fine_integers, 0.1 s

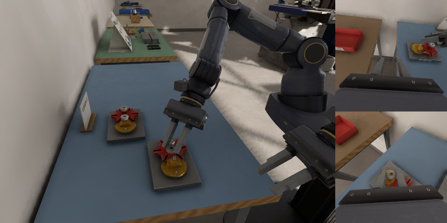R 624 -28 98, 55 44 -71, 63 -78 0, 26. L 476 159 139, 81 -9 -58, -10 -99 1, 38. Camera 759 355 465, -26 -81 -53, -96 29 2
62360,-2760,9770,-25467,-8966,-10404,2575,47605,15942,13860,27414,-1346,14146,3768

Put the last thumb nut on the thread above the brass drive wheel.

61556,-1986,9392,-25283,-9271,-10314,0,47609,15944,13857,27417,-1346,14146,3768
